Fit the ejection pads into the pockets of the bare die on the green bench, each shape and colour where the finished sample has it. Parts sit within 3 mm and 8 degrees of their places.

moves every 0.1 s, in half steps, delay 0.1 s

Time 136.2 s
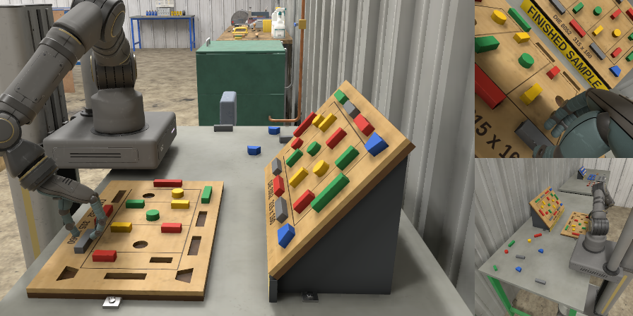C520 R434597426503600502600497498029t513518604i518560605m504560605e435506483

R580466586498486500500
R590480602498484500500m500501500
R595492610498482500500
R595496612498482500500
R595498612498482500500
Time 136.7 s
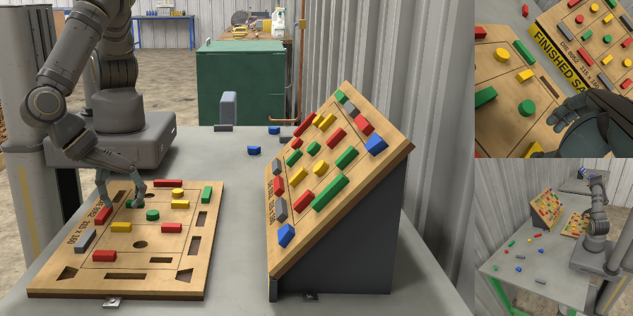C520 R450591445503600499600497509036t513515604i518563605m504563605e440493498

R595500614498482500500
R595500614498482500500
R593500614498482500500
R591500614498484500500
R591500614498484500500
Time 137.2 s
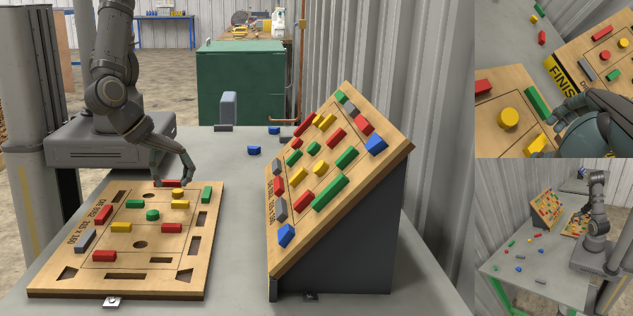C520 R468591466503600498598498520036t513515604i518563605m504563605e441486510

R589500616498484500500
R589498616498482500500
R589498616498482500500
R587498616500482500500
R587500616498484498500
